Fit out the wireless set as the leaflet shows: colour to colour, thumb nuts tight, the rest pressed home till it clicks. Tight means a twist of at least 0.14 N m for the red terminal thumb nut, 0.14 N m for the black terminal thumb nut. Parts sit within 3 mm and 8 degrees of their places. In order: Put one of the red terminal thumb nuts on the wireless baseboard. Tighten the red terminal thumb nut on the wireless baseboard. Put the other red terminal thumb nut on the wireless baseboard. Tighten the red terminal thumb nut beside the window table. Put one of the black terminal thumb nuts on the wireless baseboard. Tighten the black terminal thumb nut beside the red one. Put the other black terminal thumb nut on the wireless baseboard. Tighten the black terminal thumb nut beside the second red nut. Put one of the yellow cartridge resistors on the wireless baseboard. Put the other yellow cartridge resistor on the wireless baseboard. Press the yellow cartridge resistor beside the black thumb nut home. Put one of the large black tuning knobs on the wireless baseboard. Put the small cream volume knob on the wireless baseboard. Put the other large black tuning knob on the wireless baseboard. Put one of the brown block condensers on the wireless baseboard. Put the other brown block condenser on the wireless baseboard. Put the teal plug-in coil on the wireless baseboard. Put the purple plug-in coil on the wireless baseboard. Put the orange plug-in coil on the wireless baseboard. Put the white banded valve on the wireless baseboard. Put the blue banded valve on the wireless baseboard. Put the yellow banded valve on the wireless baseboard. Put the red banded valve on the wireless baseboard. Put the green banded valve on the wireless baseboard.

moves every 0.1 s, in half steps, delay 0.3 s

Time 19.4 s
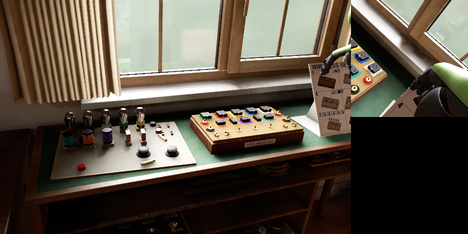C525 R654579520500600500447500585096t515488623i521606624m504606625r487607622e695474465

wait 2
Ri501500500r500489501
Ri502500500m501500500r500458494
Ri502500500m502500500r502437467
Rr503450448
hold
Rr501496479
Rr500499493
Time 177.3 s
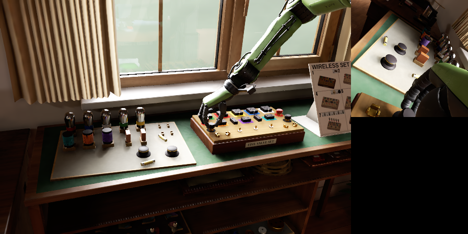C525 R537622498497600500400497496017t514529624i524561625m505562624r490543556e608519517

R498504497504580507500t504520494i498492498m500492497
R496504498504562502500t501506499i500497499m500497499r500500501
R496502498503544501500t500498500i500500499m500500499r500500501
R496502501500524500500t500496500i500501499m500500499
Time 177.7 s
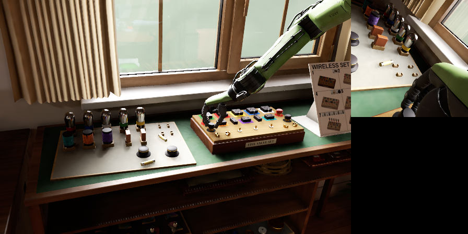C525 R537622498492600504418491556017t514531623i524562625m505563624r490543556e616533513

Rt501495500i500502500m500501499
R498500501500488500500m500501500
R500500500500472500500
R501500502497454499500i500502500r500499501
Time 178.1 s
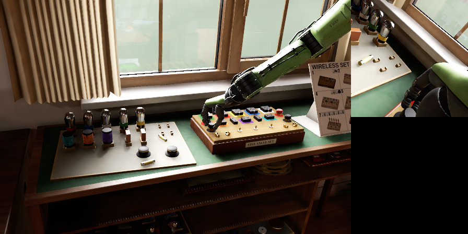C525 R536622498493599507436490576021t513528623i524564625m505566624r490543556e618546505

R502500503496440498500m501501501r500498504
R501500502495446496500t501500501i499502500r500499505
R500500500497462495500m501501501r500499505
R499500498499480498500r500499505
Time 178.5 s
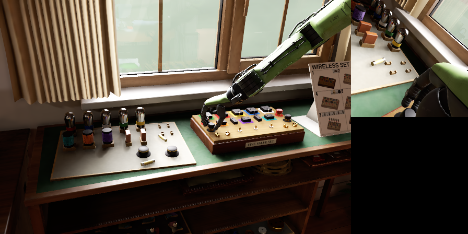C525 R536622498492600504418491557025t514526623i524566625m505567624r490543557e617539509

R496500501502492499500i500501500r500499504
R493500500503496501500r500499503
R492500498501498502500
R491500497499500503500
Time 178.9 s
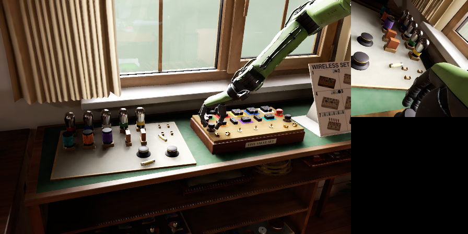C525 R536622498493600501407493536027t515526624i523568625m506568625r490541564e614529514

R490500495
R490500495
R490500495501500502500t502505499
R490500495501502502500t502506499
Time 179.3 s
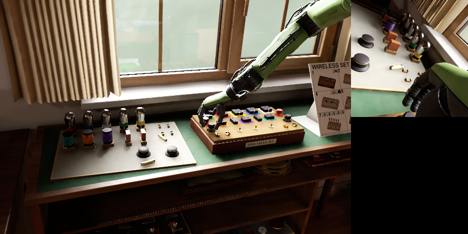C525 R535622498492600502406492534031t514522625i524568625m506568625r490540566e614530514

R489500498501502502500t502508499
R489500498t502508499
R490500499501500502500t501509498
R489500502501502502500t500509498
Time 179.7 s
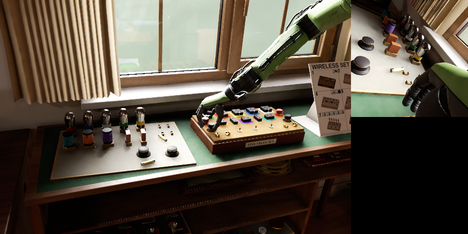C525 R533622497491600502407491535032t515521625i524568625m506568625r490540566e615532513

R491500504
R489500505501500502500t498507499
R490500507501500502500
R493500507
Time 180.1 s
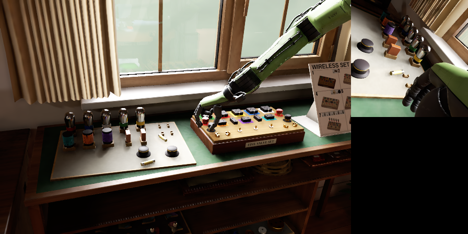C525 R531622496490599503407489535027t517525624i524568625m506568625r490540566e615535512

R494500509501502502500t496502500
R494502509t495500500
R495502510t495499500
R496502512t494498500
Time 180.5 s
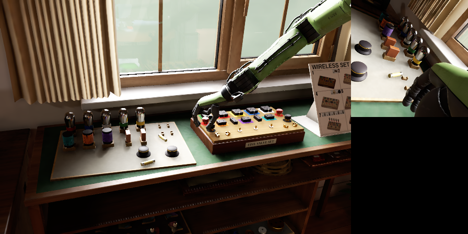C525 R529622497488599503407488535022t518530624i524568625m506568625r490540566e615536511

R497502514t494497500
R499502513500498500500t493495500
R502502513t493494500
R503502515t492493501
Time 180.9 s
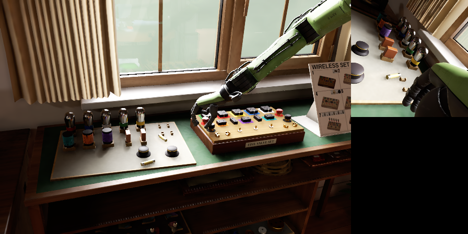C525 R528622498488599503407487536022t518530624i524568625m506568625r490540566e614536511

R504504517t491492501
R505504516t491491501
R509504513501498497500t491489501
R510504512t491487501
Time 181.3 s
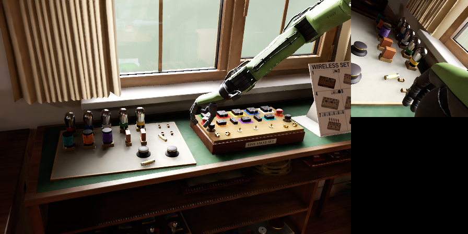C525 R527622500487599503407487535022t518531623i524568625m506568625r490540566e613535512

R511504510t493485502
R508504505t495483502
Rt499483502
Rt502483502
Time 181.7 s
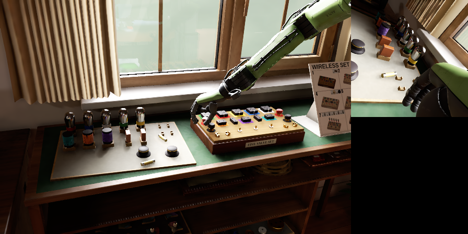C525 R528622502488599503407488534020t511532623i524568625m506568625r490540566e613532513

Rt505485502
Rt508488502
Rt510490501
Rt512492501
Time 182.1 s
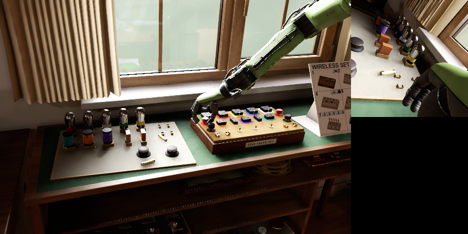C525 R529622503489599503407488534029t506524624i524568625m506568625r490540566e613531513

Rt513493501
R503502493t514493502
R506502494497500499500t514494502
R507502493t515494501
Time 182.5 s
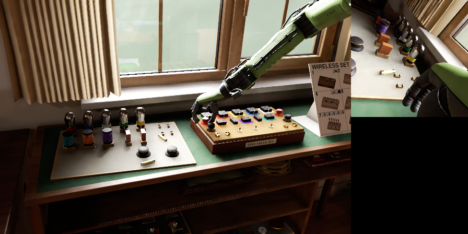C525 R529622504489599503407488534031t508522624i524568625m506568625r490540566e613531513

R507502493499500498500t514494501
R509502492499500498500t513493501
R510502489t512492501
R510502486497502499500t512492501
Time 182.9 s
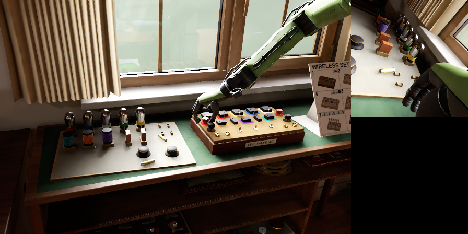C525 R530622505490599503406489533028t513525624i524568625m506568625r490540566e612529514

R510500486497502499500
R507500486
R505500485499502498500t511497500
R505498485t510501500
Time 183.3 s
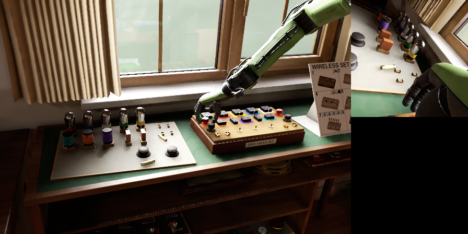C525 R532622505491600502406491533030t515522625i524568625m506568625r490540566e612528515

R504498488t509505500
R502500489t507508499
R502500489t505510499
R501498487t503511499
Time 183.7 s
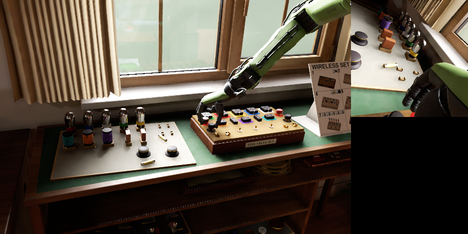C525 R534622503492600502406492534038t519515625i524568625m506568625r490540566e612527515

R500498488t502512498
R498500489t501512498
R498498489t501512498
R497498488t501513498
